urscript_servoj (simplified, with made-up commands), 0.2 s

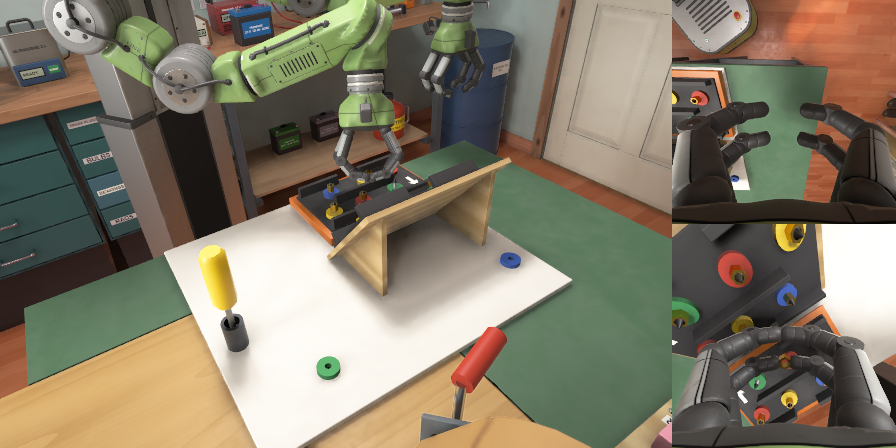R joints -27 -14 52 71 108 138 -59, 467 -89 113, 14 -28 -95, -89 -46 1, 0, tips 18 -9 130, 18 4 130, -18 13 131, -18 -13 131. L joints 6 -16 82 39 131 133 5, 507 242 156, 0 0 -100, 51 86 0, 30, tips 18 23 131, 18 -23 131, -18 -22 130, -18 23 131. Torso joints 815. Base. Camera 778 -715 529, -43 69 -59, 88 48 -7
right: servoj([-0.4742, -0.2364, 0.8999, 1.2365, 1.8827, 2.4140, -1.0320])
right: rq_move(255)
right: set_thumb([0.018, -0.009, 0.130])
right: set_index([0.018, 0.004, 0.130])
right: set_middle([-0.018, 0.013, 0.131])
right: set_ring([-0.018, -0.013, 0.131])
left: servoj([0.1046, -0.2717, 1.4249, 0.6810, 2.2916, 2.3156, 0.0825])
left: rq_move(195)
left: set_thumb([0.018, 0.023, 0.131])
left: set_index([0.018, -0.023, 0.131])
left: set_middle([-0.018, -0.022, 0.130])
left: set_ring([-0.018, 0.023, 0.131])
set_torso([0.815])
set_base([0.000, 0.000, 0.0000])

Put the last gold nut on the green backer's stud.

right: servoj([-0.5659, -0.0917, 0.7964, 1.1504, 1.9255, 2.3708, -0.9098])
right: set_thumb([0.018, -0.007, 0.130])
right: set_index([0.018, 0.002, 0.129])
right: set_middle([-0.018, 0.009, 0.129])
right: set_ring([-0.018, -0.010, 0.129])
left: servoj([0.1054, -0.2724, 1.4254, 0.6812, 2.2924, 2.3162, 0.0817])
left: set_middle([-0.018, -0.023, 0.131])
set_base([0.000, 0.000, 0.0002])
